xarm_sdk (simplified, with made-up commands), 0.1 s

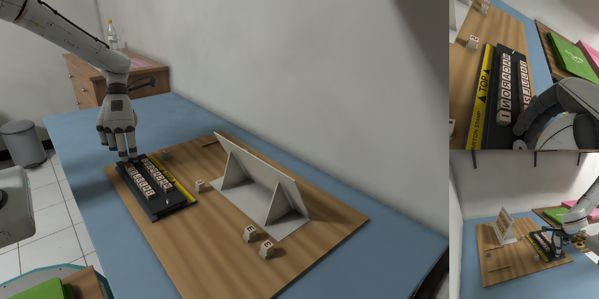R 488 -7 58, 0 0 -100, -41 -91 0, 34, tips 21 39 176, 34 94 178, 9 94 178, -14 58 89, -30 55 82. Base. Camera 295 -808 511, 51 71 -49, 82 -58 0
arm.set_servo_cartesian([488.1, -6.8, 57.7, -179.9, 0.2, -24.2])
arm.set_gripper_position(211)
arm.move_thumb(20.8, 38.7, 176.2)
arm.move_index(34.0, 93.9, 177.8)
arm.move_middle(9.2, 93.7, 177.9)
arm.move_ring(-13.9, 57.9, 88.5)
arm.move_little(-30.3, 55.3, 82.0)
base.move(0.0, 0.0, 0.0)

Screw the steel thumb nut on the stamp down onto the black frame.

arm.set_servo_cartesian([488.4, -6.6, 58.9, -180.2, -0.2, 0.9])
arm.set_gripper_position(210)
arm.move_thumb(20.8, 38.8, 176.2)
arm.move_index(34.0, 93.4, 178.2)
arm.move_middle(9.2, 94.2, 177.9)
arm.move_ring(-13.9, 57.9, 91.4)
arm.move_little(-30.3, 55.9, 83.9)
